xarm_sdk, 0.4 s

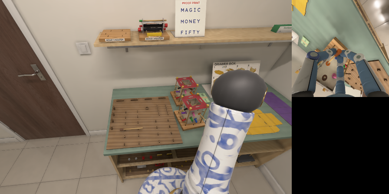R 446 -250 913, 46 -7 -89, -33 91 -24, 5, tips 0 -20 146, 6 3 146, -5 2 146. Base. Head -2 43. Camera 22 149 1563, 73 -2 -68, -3 -100 0
arm.set_servo_cartesian([446.3, -250.4, 913.3, -164.8, 23.1, -153.9])
arm.set_gripper_position(33)
arm.move_thumb(0.0, -20.1, 145.7)
arm.move_index(6.1, 2.8, 145.9)
arm.move_middle(-4.8, 2.3, 145.6)
base.move(0.0, 0.0, 0.0)
head.move(-1.6, 43.2)

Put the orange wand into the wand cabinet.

arm.set_servo_cartesian([458.0, -246.2, 912.9, -164.7, 23.1, -153.8])
arm.set_gripper_position(31)
arm.move_thumb(0.0, -8.8, 141.2)
arm.move_index(-9.9, -6.2, 134.9)
arm.move_middle(9.9, -5.7, 135.7)
base.move(0.2, 0.0, 0.0)
head.move(-1.7, 43.1)
